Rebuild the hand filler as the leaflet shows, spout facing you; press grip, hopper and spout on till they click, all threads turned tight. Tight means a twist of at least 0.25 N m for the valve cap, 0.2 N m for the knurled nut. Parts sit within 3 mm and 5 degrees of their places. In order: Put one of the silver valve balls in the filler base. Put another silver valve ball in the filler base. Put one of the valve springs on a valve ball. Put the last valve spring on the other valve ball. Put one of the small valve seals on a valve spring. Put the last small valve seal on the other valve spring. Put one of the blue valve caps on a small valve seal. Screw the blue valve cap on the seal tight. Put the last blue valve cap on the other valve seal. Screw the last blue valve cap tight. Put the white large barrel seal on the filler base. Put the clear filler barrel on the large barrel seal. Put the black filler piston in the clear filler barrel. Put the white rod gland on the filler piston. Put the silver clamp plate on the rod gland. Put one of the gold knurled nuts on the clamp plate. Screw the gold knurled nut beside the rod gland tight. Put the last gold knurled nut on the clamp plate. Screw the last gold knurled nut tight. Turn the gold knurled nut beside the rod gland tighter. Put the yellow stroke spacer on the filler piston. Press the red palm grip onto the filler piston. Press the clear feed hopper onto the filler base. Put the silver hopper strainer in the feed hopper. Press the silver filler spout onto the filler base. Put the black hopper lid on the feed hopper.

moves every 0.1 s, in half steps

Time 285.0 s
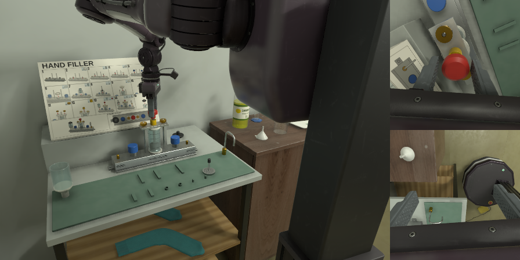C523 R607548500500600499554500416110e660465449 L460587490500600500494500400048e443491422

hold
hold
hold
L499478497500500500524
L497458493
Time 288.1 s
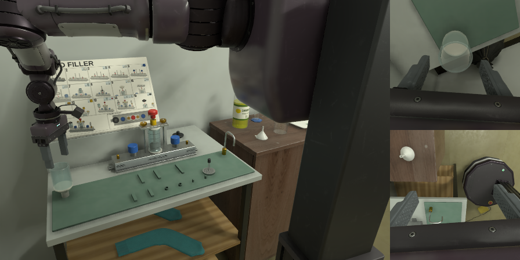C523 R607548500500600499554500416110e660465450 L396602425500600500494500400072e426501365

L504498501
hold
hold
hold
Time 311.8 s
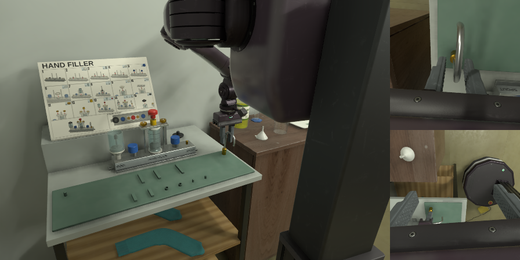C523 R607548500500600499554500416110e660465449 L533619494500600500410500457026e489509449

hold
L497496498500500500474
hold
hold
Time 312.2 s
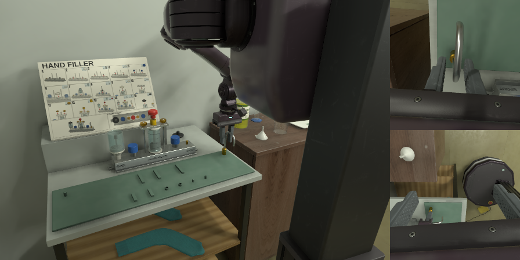C523 R607548500500600499554500416110e660465449 L533619494500600500410500457026e489509449

hold
hold
hold
hold
hold
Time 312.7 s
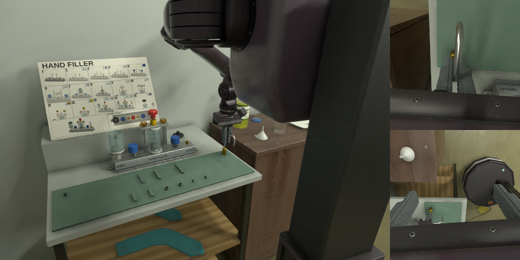C523 R607548500500600499554500416110e660465449 L533619494500600500410500457006e489509449

L501476496498500499500
L495452497497500498500
L468440505495500497500
L437440516494500498500
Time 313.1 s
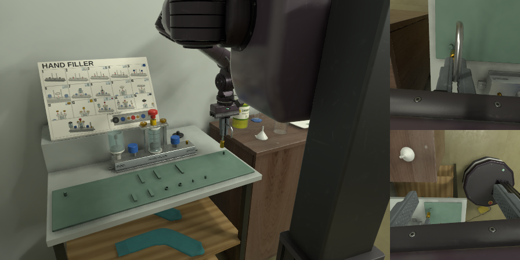C523 R608548500500600499554500416110e660465449 L529609495501600497410500457006e485504449

L414454522494498498500
L401470526495498497500e465478491
L396476527495500497500e475480491
L398478528495500497500
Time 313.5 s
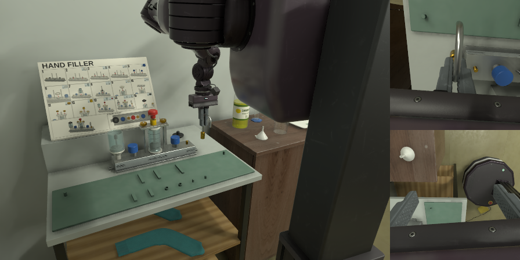C523 R607548500500600499554500416110e660465450 L507602502504600493410500456006e477497446

L407488525494498498500
L418500523496498499500
L449516512e509534504
L477524502500500500500
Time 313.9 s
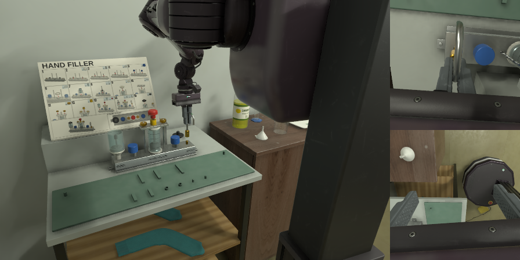C523 R607548500500600499554500416110e660465449 L493604506505599490411500455006e475500446

L493518496
hold
hold
hold
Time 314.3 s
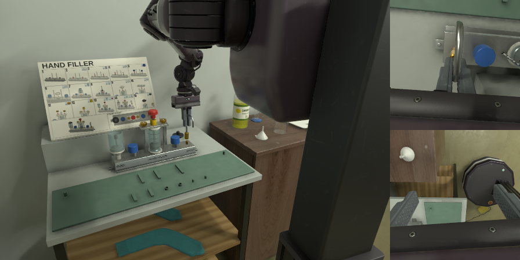C523 R607548500500600499554500416110e660465449 L493605506505599490411500455006e476502446

hold
hold
L498504496
L499510494
L499514494
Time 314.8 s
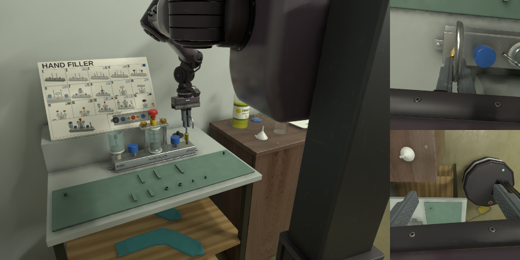C523 R607548500500600499554500416110e660465449 L492607506505599490411500455006e476503446

L499514494
L501516496
L501522496
L499528497
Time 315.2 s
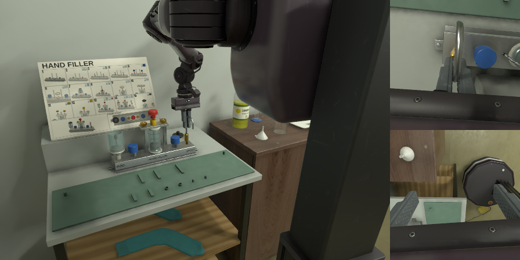C523 R608548499500600500554500416110e660465450 L492607506505599490411500455006e477504447

L498534496
L499534494
hold
hold
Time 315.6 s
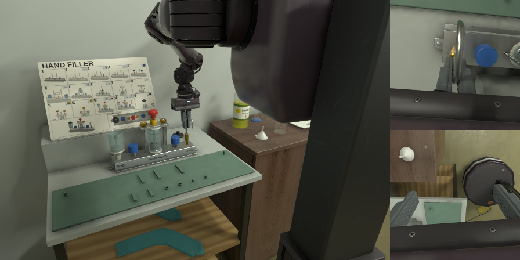C523 R607548500500600499554500416110e660465450 L492608507504599490411500455007e478505447

hold
L502530489
hold
L502532489498502499500
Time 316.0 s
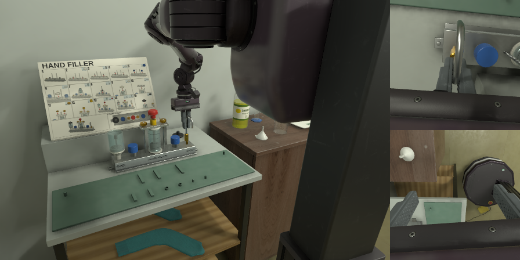C523 R607548500500600499554500416110e660465450 L492608507504599491411500455007e478505447

hold
L503532488
hold
hold
hold
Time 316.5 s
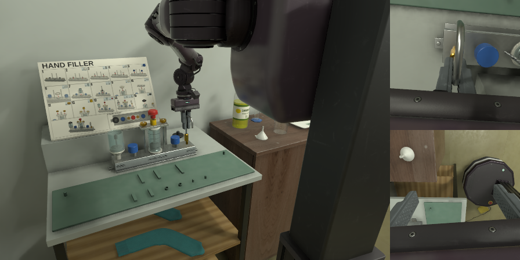C523 R607548500500600499554500416110e660465450 L492609507504599491411500455006e479506447

L503530488
L503532488
Le507530500
L503532488
hold
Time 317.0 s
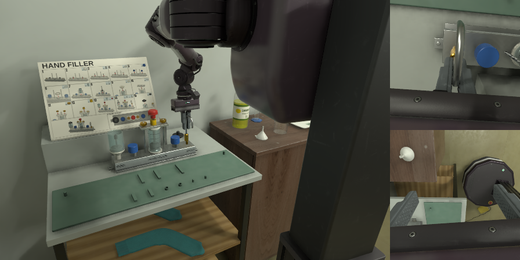C523 R607548500500600499554500416110e660465450 L492609507504599490411500455007e479507447

hold
hold
L503532488
hold
L503534488
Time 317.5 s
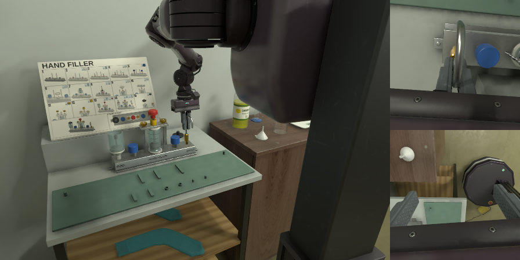C523 R607548500500600499554500416110e660465450 L492610507505599490411500455007e479507447

hold
hold
hold
L501514491
L499500494
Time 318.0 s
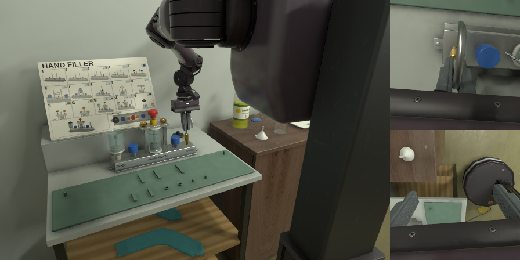C523 R607548500500600499554500416110e660465450 L492610507505599490410500455006e479508447

L500492493502500501500
L501488491506500502500
L503486488508500503500
L502490487508500503500
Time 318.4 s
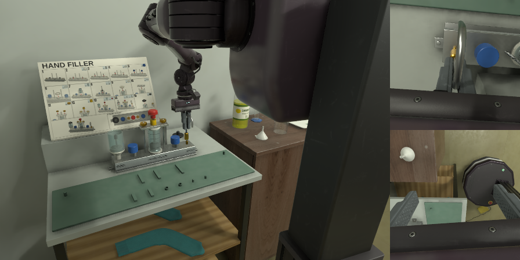C523 R607548500500600499554500416110e660465449 L492609507503600493410500456006e474505445

L501496491
hold
hold
hold
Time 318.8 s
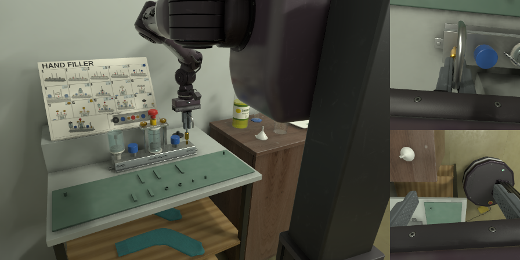C523 R607548500500600499554500416110e660465449 L492608506503600495410500456006e472504445

hold
hold
L499498494
L499498494
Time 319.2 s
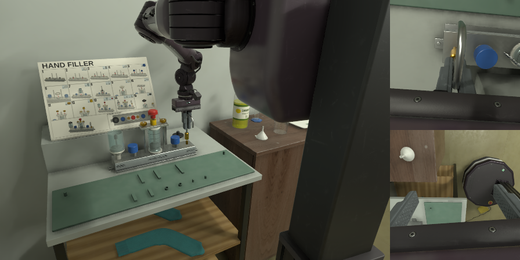C523 R607548500500600499554500416110e660465449 L492608506503600495410500456006e472504445

hold
hold
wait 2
L499506494
L499512494
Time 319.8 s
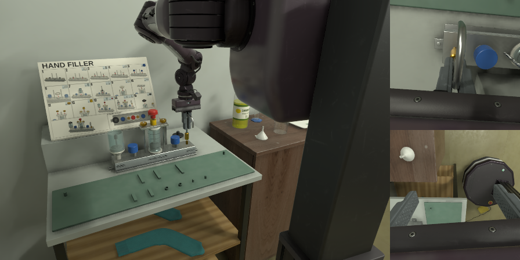C523 R607548500500600499554500416110e660465449 L492609506503600495410500456006e472504445

L498514496
L499514497
L501514496
L499514494
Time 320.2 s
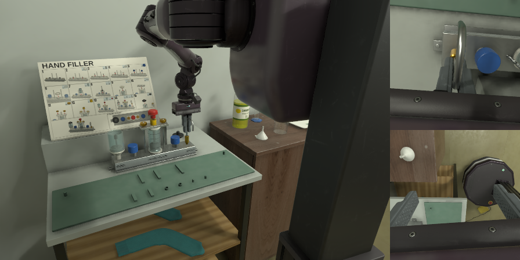C523 R607548500500600499554500416110e660465449 L493612506503600495410500456006e473507445

L498512496
L498512496
L498512496
L499518494
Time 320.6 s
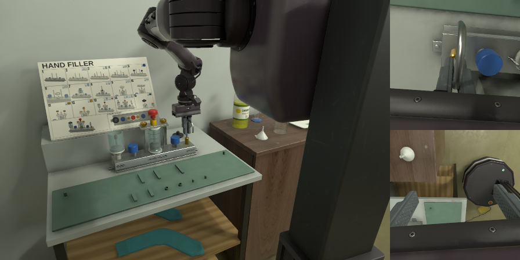C523 R607548500500600499554500416110e660465449 L492614506503600495410500455006e474508445

hold
hold
L498510496
L498502496
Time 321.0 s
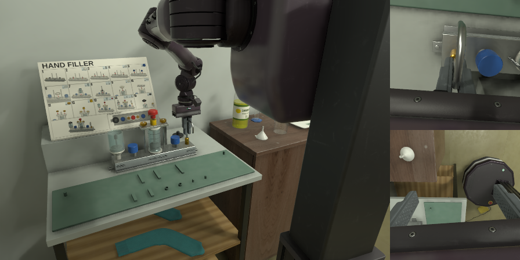C523 R607548500500600499554500416110e660465450 L493614506503600495410500455006e474508445

L498496496
L498492496
hold
hold
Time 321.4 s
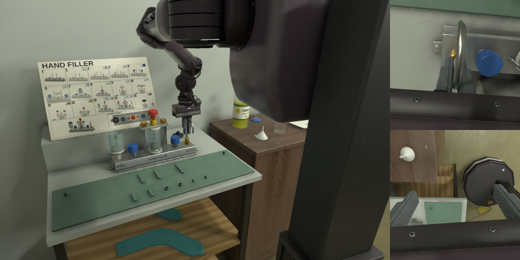C523 R607548500500600499554499416110e660465449 L493614506503600495410500456006e473508445

L498494496
L498498496500500500512
hold
hold
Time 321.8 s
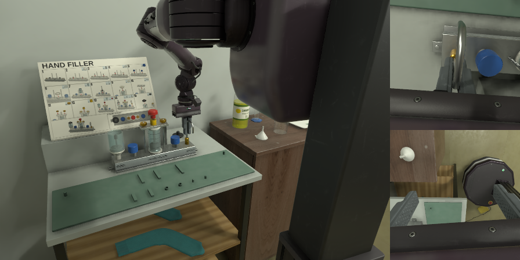C523 R607548500500600499554500416110e660465449 L493614506503600495410500456006e473508445

hold
hold
hold
hold
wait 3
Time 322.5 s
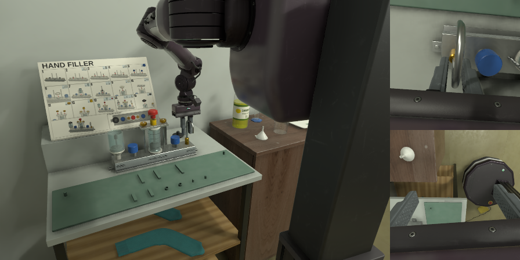C523 R607548500500600499554500416110e660465449 L492614506502600495410500455018e473508445

L501500496
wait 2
L499498497
hold
L498496496
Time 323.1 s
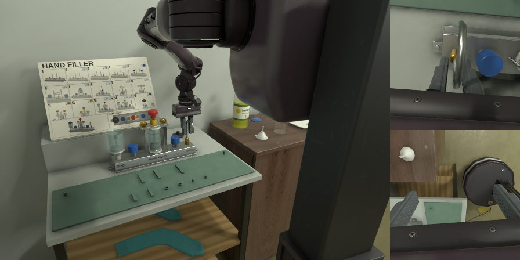C523 R607548500500600499554500416110e660465449 L493614506503600495410500456018e473508445

L498478496
L498454496
L498428496
L497412501502500501512
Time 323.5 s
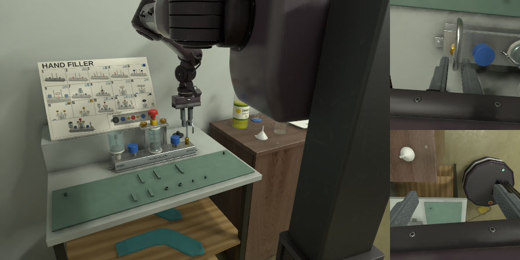C523 R607548500500600499554500416110e660465449 L492602506502600496410500456018e470502444

L491424525513506506500
L479452553526514512500
L475494574532520514500
L472532587533522512500
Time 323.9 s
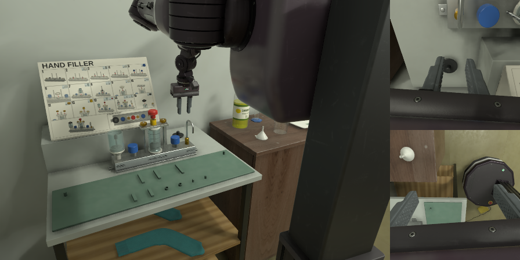C523 R607548500500600499554500416110e660465449 L488596519494599515406500466030e469496443

L472552589534522510500
L472554589535522509500
L475560582535520509500
L479566572536518507500
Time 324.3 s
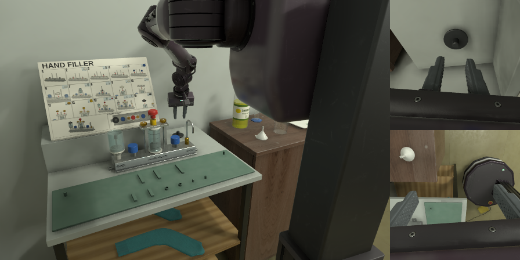C523 R607548500500600499554500416110e660465449 L483609539492591540402500481030e474507445

L484568557537516505500e514586490
L487564542536510504500e511588483
L490552519522504503500e520570487
L495534504509502501500
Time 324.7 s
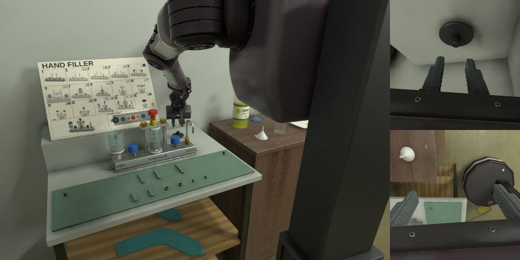C523 R607548500500600499554500416110e660466449 L480621547493582557401500488030e477523443

L499516497
hold
hold
hold
hold
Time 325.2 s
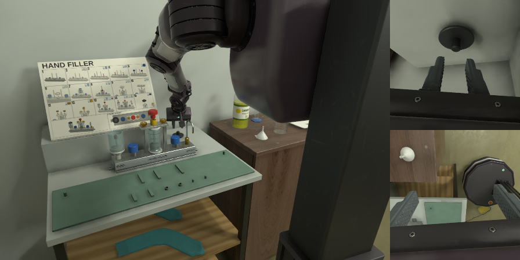C523 R607548500500600499554500416110e660466449 L480623547493582557401500488030e479525443

hold
L500516493
L500532493
L500538493
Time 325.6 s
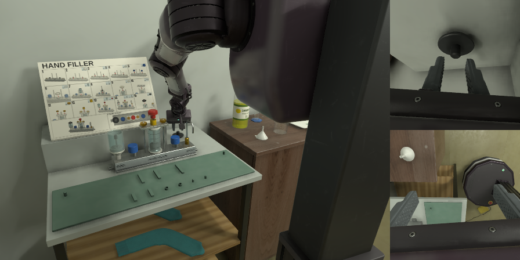C523 R607548500500600499554500416110e660466449 L480627547493582557401500488030e482529442

L499530494
L502514494
Le511506495
L497494491502500501500e487494501
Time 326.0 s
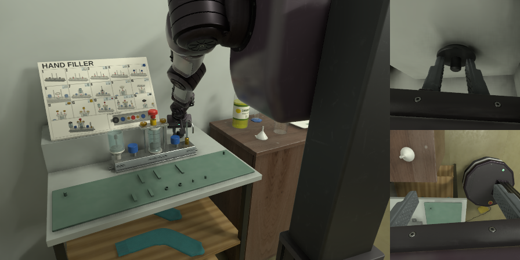C523 R608548500500600499554500416110e660466449 L481631547493581558401500488030e493536441

L493496488500500500479
L495496489
hold
hold
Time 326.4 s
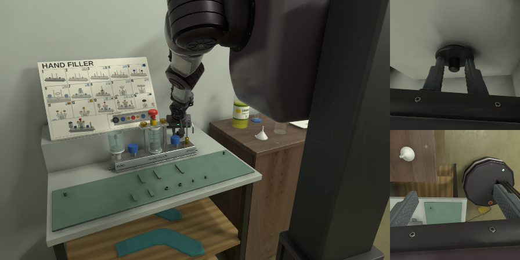C523 R607548500500600499554500416110e660465449 L480632547493582557401500488022e493537441

hold
hold
L498494492
hold
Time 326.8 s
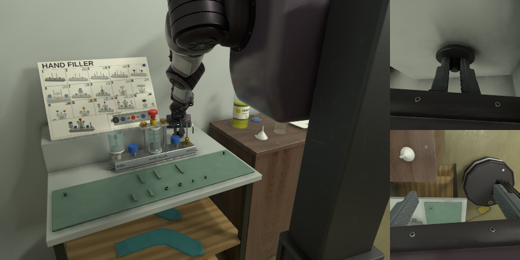C523 R607548500500600499554500416110e660465449 L480631547493582557401500488015e493537441

L501494491502500501490
L501494491
hold
hold
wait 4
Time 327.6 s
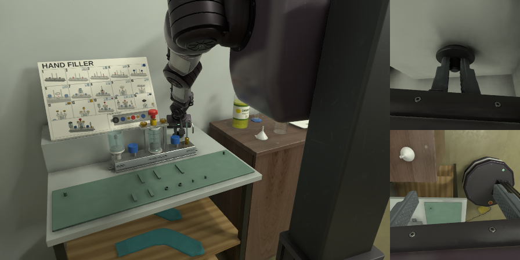C523 R607548500500600499554500416110e660465449 L480631547493581558401499488014e491536441

L497478491
L497452491e419452506
L493422488e406442498
L494404484499500497500e413436490
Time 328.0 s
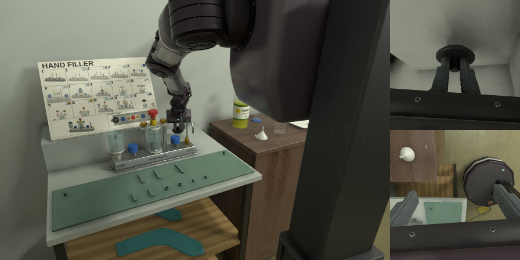C523 R607548500500600499554500416110e660466449 L480622546492581558401499488014e475526441

L485394478
L483398472498498499500
L479400470500496500500
L478402468
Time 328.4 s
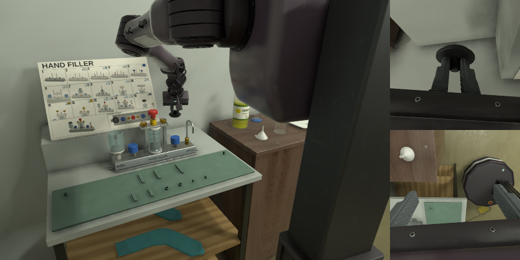C523 R607548500500600499554500416110e660466449 L477600541492581558401500486014e458511436

L473404465498496499500
L470408461
L470410459498496499500
L466412454497494501500
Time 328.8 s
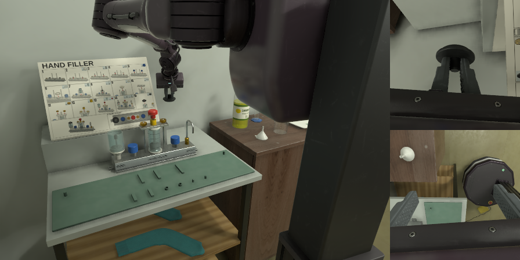C523 R607548500500600499554500416110e660466449 L471579534491581558401500484014e447500428

L460422447500494500500
L453440438500494500500
L445474428498492499500e459484439
L440508420498492499500e459498435
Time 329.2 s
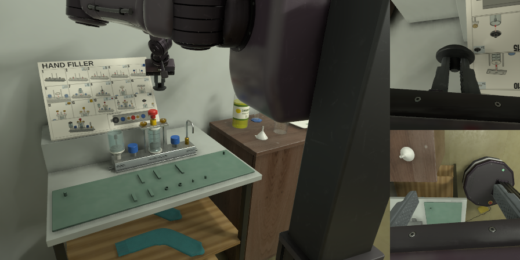C523 R607548500500600499554500416110e660466449 L462566521488581558402500479014e437493415

L438530416498492499500e461508431
L439538419500492500500e465516429
L440538420500492500500
L441536418500492500500
